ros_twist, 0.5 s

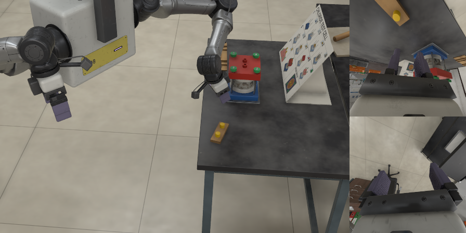R 334 -382 1310, 13 6 -99, 92 -37 10, 94. L 329 368 937, 16 35 -92, -89 46 2, 35. Base. Camera 1253 -976 2088, -52 60 -61, 75 66 0

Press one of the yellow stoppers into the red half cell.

right_twist: {linear: {x: 0.000, y: 0.000, z: 0.000}, angular: {x: 0.00, y: 0.00, z: 0.00}}
right_gripper: {position: 0.094}
left_twist: {linear: {x: 0.021, y: -0.118, z: -0.064}, angular: {x: 0.13, y: -0.10, z: 0.11}}
left_gripper: {position: 0.035}
cmd_vel: {linear: {x: 0.000, y: 0.000}, angular: {z: 0.000}}
